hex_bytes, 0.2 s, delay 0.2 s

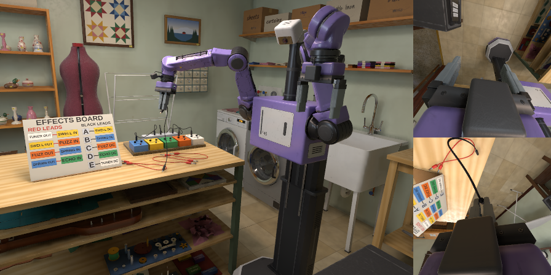R -208 214 1331, -14 96 -26, 88 0 -47, 11. L 295 110 715, 0 100 0, -51 0 86, 94. Base. Camera 1413, 1 26 97, 100 -3 0

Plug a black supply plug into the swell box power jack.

8D36808B37DD88C7A5FFF800800800800800800000800800800
